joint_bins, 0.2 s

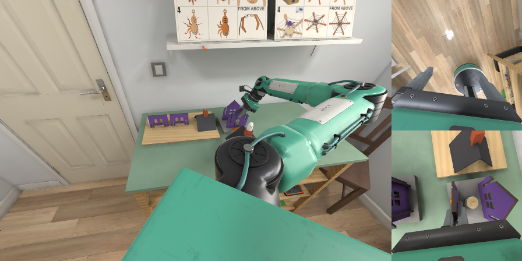R joints 82 127 -100 82 -57 67 -90, 165 -818 122, 40 17 -90, 56 -83 9, 6. L joints 113 54 -100 94 -76 98 -140, 598 343 321, 0 0 -100, 0 -100 0, 110. Torso joints 642. Base. Head -64 41. Camera 89 -77 620, 33 -68 -66, -90 -44 0

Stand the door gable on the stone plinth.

127 120 127 118 131 136 128 0 128 128 128 128 128 128 128 255 128 128 128 128 128 128
